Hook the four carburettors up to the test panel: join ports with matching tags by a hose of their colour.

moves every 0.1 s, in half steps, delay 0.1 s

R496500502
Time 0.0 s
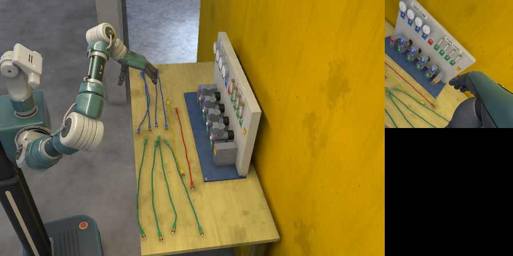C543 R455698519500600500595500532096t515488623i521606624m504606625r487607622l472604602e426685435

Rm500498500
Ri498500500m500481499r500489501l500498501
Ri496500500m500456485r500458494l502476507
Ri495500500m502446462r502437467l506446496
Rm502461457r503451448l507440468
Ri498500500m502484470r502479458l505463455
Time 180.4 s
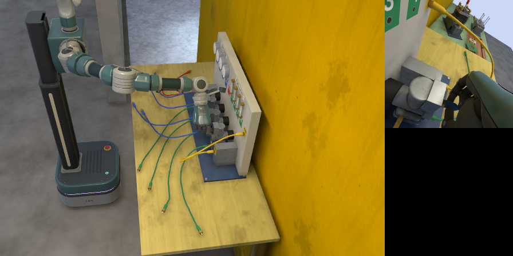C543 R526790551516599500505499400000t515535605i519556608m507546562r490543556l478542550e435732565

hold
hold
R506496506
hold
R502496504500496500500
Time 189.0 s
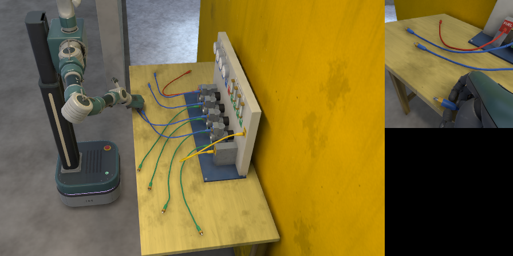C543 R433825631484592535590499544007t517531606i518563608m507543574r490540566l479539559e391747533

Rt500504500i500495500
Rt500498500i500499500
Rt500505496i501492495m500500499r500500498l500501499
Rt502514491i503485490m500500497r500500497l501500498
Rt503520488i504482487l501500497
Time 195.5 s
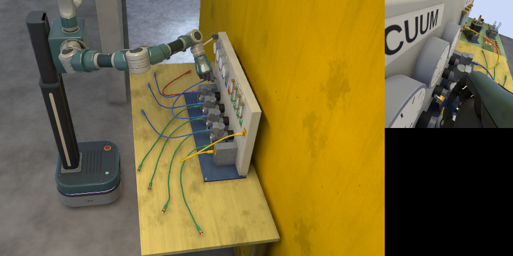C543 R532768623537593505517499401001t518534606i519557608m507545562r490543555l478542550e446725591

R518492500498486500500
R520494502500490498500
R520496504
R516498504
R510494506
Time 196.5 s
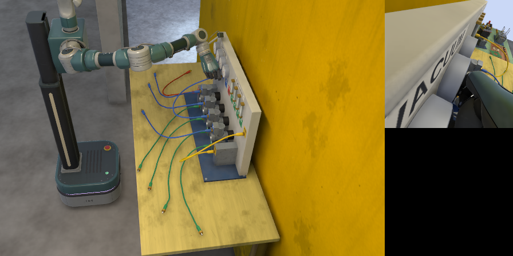C543 R540765623537593507524498403001t516535606i519557608m507545562r490543555l478542550e447725596

Rt504520487i504481485
hold
hold
R504498506
R510498508500502498500
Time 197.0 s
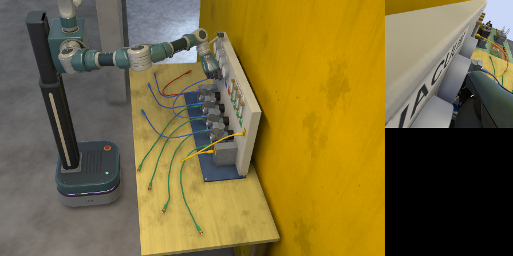C543 R540765623537593507524498403001t517536606i519557608m507545562r490543555l478542550e447725596

R512498510
hold
R500498504500498500500
R494498500500494500500
R490498500
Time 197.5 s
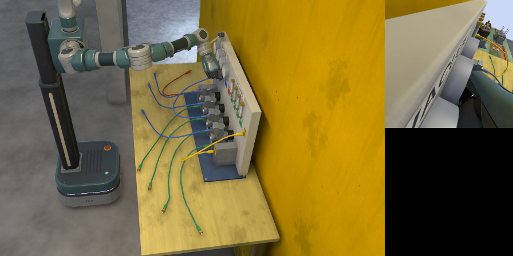C543 R541765624537593507524498403001t517536606i519557608m507545562r490543555l478542550e448725598

hold
hold
Rt503514492i503485490
Rt501504498i501495498
Rt499499500i500501500
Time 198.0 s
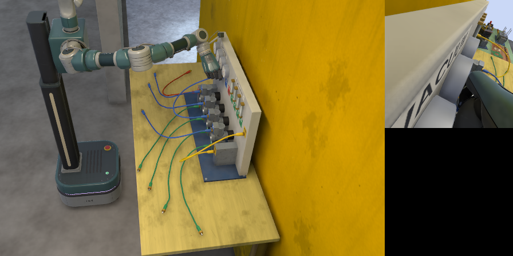C543 R540766624537593508525498403001t518535606i518557608m507545562r490543555l478542550e447725596

Rt499499500
Rt499498500i500502500
Rt500497500i500502500
Rt500495501i500504499
Rt500498500m500500501
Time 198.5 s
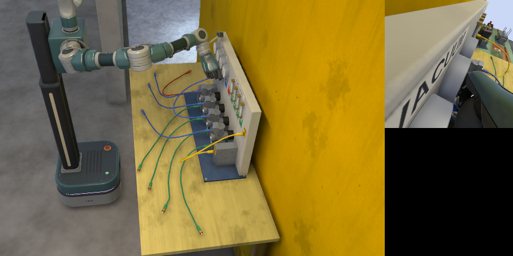C543 R540765624537593508525498403006t517532606i519560609m507545562r490543555l478542550e447725596

Ri499502500m500499505r500499502l500500503
Rm500498507r500498506l500499503
Rm500498508r500499504l501498506
Rm500500506r500499506l500499503
Rm500500504r500499505l501498503
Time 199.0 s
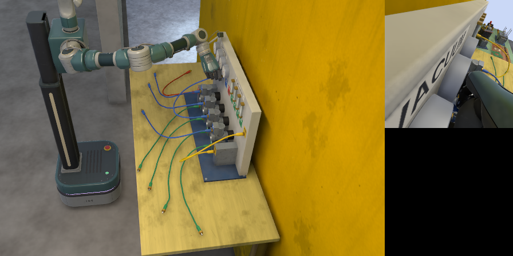C543 R540765624537593508525498403007t517531606i518563608m507543571r490541560l478540555e447725596

Rr500499505l501499503
Rr500500502l501499503
Rm500500501r500500501
Rl500500501
R496498500
R494492500
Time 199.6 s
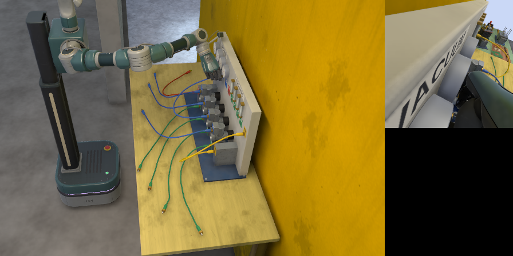C543 R540765624537593508525498403007t517531606i518563608m507543574r490540566l479539559e447725596

R490486500
R480478500
R468470495500498500500
R450466491500494500500
R432468491500488500500
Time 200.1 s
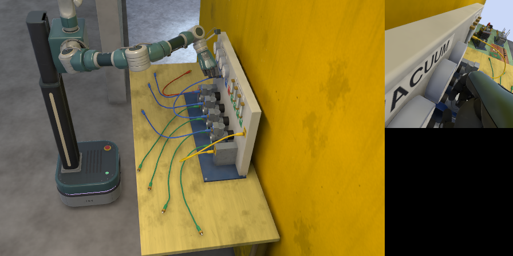C543 R535760623537593508527498404007t517531606i518563608m507543574r490540566l479539559e445722592

R418476489500478500500
R410484488500468500500
R406496486500458500500
R404506488502452500500
R406516488502448502500
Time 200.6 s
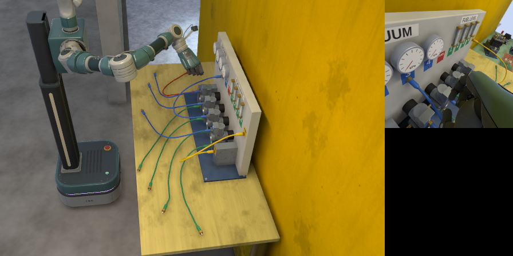C543 R512756619534592518552497415007t517531606i518563608m507543574r490540566l479539559e434720569

R410526488500448502500
R416536490500450500500
R422546491502450500500
R426552491502450502500
R428556491502450502500
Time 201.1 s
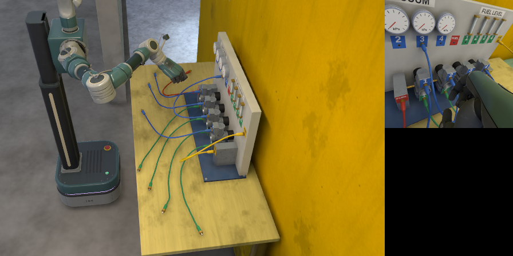C543 R490766616522592532585498448007t517531606i518563608m507543574r490540566l479539559e414730546

R430560493502450500500
R432562493502450500500
R434564493500450500500
R436564493500450500500
R438564493502450502500
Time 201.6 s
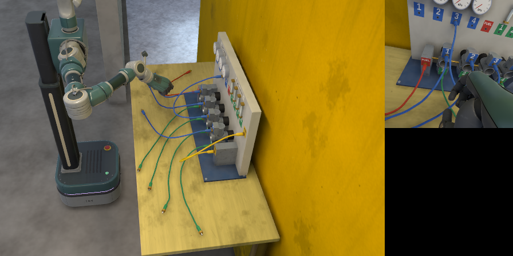C543 R471783614505592539600498492007t517531606i518563608m507543574r490540566l479539559e392741534

R440564493502450502500
R442566493500452500500
R446568495500452500500
R454564497500456500500
R464556497500464500500e490510500
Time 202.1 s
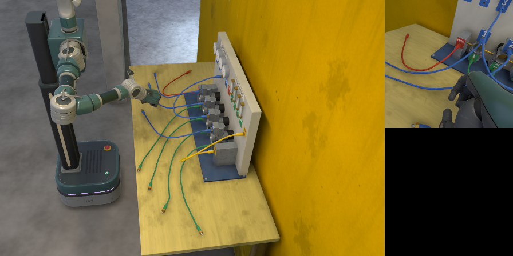C543 R455801612486592537593499537007t517531606i518563608m507543574r490540566l479539559e378746531

R476536496500476500500
R486518498500488500500
R490510504498492500500
R492508510500494500500
R496504508500496500500
